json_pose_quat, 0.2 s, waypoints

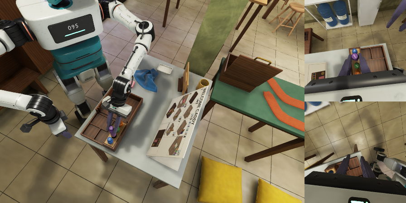R 479 -260 153, 0 0 -100, -100 -1 0, 42. L 588 -76 152, 23 -41 -88, -87 -49 0, 27. Base. Camera 897 -152 935, -36 37 -86, 59 80 10
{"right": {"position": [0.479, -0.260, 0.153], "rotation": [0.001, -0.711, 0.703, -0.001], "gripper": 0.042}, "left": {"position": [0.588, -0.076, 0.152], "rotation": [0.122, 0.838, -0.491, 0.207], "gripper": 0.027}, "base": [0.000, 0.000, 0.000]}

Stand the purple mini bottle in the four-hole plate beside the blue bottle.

{"right": {"position": [0.478, -0.260, 0.153]}, "left": {"position": [0.588, -0.076, 0.143], "rotation": [0.122, 0.836, -0.493, 0.207], "gripper": 0.022}}
